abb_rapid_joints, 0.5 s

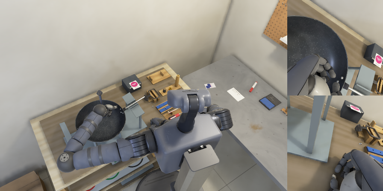R joints 38 27 -92 117 -2 -80 102, 367 15 8, 2 25 -97, 100 -2 2, 7, tips 17 31 106, 18 63 108, 7 43 74, -10 40 66, -21 39 60. L joints 32 84 -36 132 74 -55 124, 454 248 257, 23 -81 -54, -53 -57 63, 4, tips 18 -33 106, 18 -61 107, 7 -43 74, -10 -40 66, -21 -39 60. Torso joints 730. Base. Camera -417 386 1478, 58 -22 -78, -33 -94 2
T_ROB_R: MoveAbsJ [38.1,27.0,-92.1,117.5,-2.3,-79.6,101.9], vmax, fine, tool0;
T_ROB_R: g_MoveTo 7.0;
T_ROB_R: Set_thumb [17.3,31.1,106.3];
T_ROB_R: Set_index [17.6,63.2,108.1];
T_ROB_R: Set_middle [6.5,43.0,73.8];
T_ROB_R: Set_ring [-10.0,40.0,66.1];
T_ROB_R: Set_little [-21.1,39.4,59.9];
T_ROB_L: MoveAbsJ [32.1,84.3,-36.4,131.6,73.8,-55.3,124.5], vmax, fine, tool0;
T_ROB_L: g_MoveTo 3.6;
T_ROB_L: Set_thumb [17.8,-33.5,106.2];
T_ROB_L: Set_index [18.0,-60.8,107.4];
T_ROB_L: Set_middle [6.6,-43.2,73.8];
T_ROB_L: Set_ring [-9.6,-40.3,65.5];
T_ROB_L: Set_little [-21.4,-39.0,59.6];
Set_torso [730.2];
Set_base [0.0,0.0,0.0];

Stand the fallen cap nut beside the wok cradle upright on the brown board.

T_ROB_R: MoveAbsJ [38.3,27.0,-92.2,117.4,-1.9,-79.1,101.5], vmax, fine, tool0;
T_ROB_R: g_MoveTo 0.1;
T_ROB_R: Set_thumb [18.2,36.0,106.3];
T_ROB_R: Set_index [18.6,58.2,108.1];
T_ROB_R: Set_middle [6.5,43.2,74.0];
T_ROB_R: Set_ring [-10.0,40.0,65.7];
T_ROB_R: Set_little [-20.8,39.5,60.0];
T_ROB_L: g_MoveTo 3.8;
T_ROB_L: Set_thumb [17.8,-33.3,106.3];
T_ROB_L: Set_index [17.7,-60.9,107.5];
T_ROB_L: Set_middle [6.6,-43.2,73.2];
T_ROB_L: Set_ring [-9.6,-40.5,64.8];
T_ROB_L: Set_little [-21.3,-39.0,59.7];
Set_base [0.0,-0.1,0.0];
